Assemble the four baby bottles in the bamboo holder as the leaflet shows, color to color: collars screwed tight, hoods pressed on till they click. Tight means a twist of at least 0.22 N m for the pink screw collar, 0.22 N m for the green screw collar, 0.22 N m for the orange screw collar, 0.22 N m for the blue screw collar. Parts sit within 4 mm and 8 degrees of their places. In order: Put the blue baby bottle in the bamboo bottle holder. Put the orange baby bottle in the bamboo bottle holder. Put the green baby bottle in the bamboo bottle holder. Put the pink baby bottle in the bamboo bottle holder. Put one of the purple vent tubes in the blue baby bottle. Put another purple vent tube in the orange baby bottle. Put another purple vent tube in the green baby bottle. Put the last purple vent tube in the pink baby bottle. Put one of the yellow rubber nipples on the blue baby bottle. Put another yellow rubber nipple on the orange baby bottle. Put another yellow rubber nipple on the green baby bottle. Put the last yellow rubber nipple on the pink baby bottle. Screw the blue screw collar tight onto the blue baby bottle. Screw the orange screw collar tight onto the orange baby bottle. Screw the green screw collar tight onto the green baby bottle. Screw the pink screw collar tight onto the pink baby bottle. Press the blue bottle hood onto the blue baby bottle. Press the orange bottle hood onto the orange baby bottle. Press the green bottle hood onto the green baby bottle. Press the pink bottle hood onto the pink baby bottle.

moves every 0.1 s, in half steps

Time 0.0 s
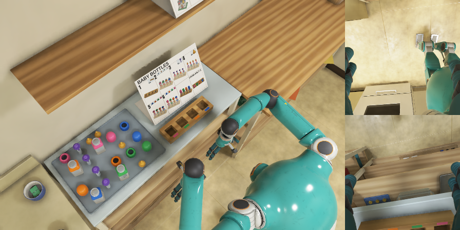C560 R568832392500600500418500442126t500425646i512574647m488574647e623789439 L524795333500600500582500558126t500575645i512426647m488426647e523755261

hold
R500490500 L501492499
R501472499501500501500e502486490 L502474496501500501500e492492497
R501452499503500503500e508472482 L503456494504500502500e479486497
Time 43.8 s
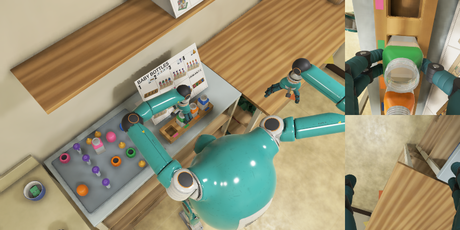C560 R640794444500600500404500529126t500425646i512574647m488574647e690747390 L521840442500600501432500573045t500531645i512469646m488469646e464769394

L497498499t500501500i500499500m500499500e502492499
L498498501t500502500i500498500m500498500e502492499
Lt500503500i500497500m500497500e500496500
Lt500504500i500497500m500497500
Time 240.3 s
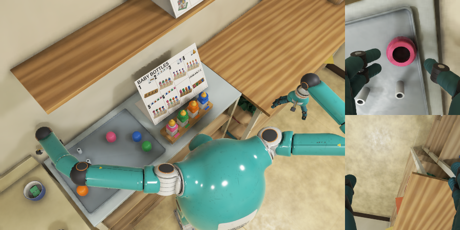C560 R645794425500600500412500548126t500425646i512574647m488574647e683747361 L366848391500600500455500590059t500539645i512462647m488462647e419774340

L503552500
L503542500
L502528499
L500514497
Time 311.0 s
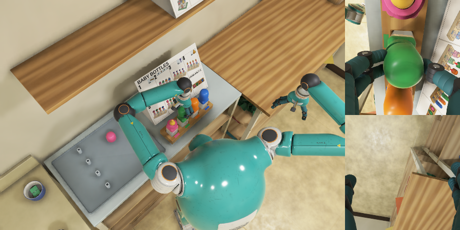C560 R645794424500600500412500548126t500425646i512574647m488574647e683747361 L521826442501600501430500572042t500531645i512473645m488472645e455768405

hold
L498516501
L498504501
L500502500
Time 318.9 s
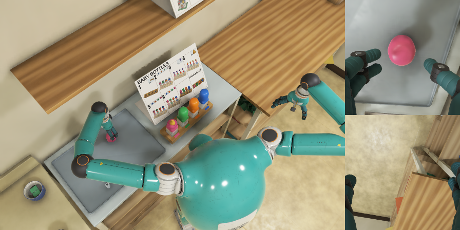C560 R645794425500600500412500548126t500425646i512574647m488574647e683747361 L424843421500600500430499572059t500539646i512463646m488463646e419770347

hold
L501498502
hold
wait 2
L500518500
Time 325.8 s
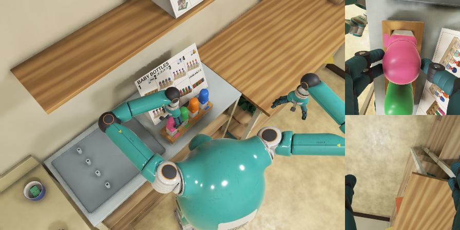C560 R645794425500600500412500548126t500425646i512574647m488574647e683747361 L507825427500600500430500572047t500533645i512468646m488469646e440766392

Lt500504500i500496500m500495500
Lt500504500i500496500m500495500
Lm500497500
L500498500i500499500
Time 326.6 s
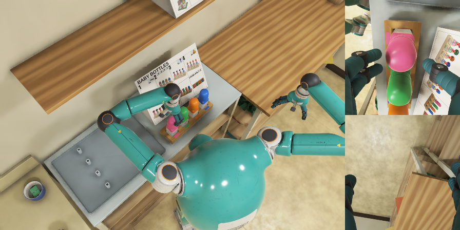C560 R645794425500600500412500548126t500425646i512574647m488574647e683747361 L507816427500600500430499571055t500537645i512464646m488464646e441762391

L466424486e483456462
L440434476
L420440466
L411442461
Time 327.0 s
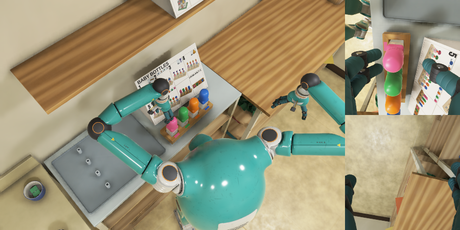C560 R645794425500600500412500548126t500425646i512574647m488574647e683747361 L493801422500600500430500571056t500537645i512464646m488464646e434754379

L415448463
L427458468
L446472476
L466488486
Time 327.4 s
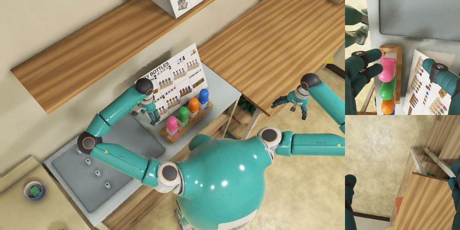C560 R645794425500600500412500548126t500425646i512574647m488574647e683747361 L479793415500600500430500571056t500537645i512464646m488464646e427752364

L482498494
L494500499500500500500
hold
hold
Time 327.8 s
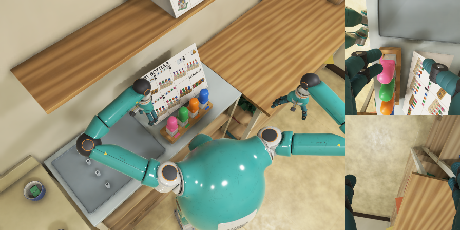C560 R645794425500600500412500548126t500425646i512574647m488574647e683747361 L477793415500600500430500571056t500537645i512464646m488464646e427752362

hold
hold
hold
hold
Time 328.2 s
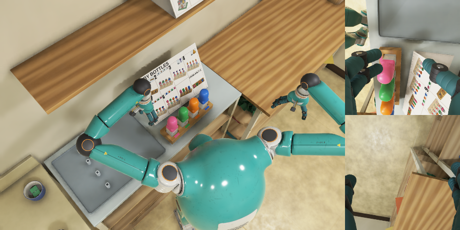C560 R645794425500600500412500548126t500425646i512574647m488574647e683747361 L477793415500600500430500571056t500537645i512464646m488464646e427752362

hold
hold
hold
hold
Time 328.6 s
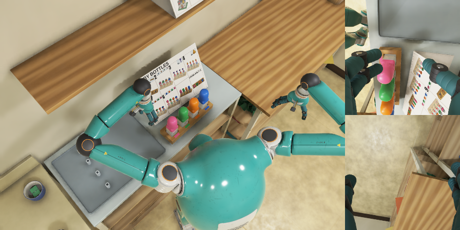C560 R645794425500600500412500548126t500425646i512574647m488574647e683747361 L477793415500600500430500571056t500537645i512464646m488464646e427752362

done
